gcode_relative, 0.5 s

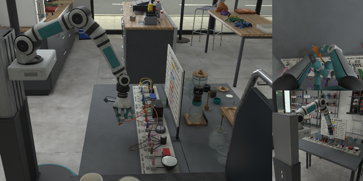R 579 -171 108, -6 -21 -98, 93 35 -13, 39, tips 0 28 99, 13 -2 144, 16 21 108, -16 21 108, -11 -2 142. Base. Camera 561 -1636 1022, 6 90 -44, 100 -6 2

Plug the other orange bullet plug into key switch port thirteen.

G91 G1 X53.0 Y-18.9 Z36.7 A11.8 B-30.9 C-12.9 S38.4
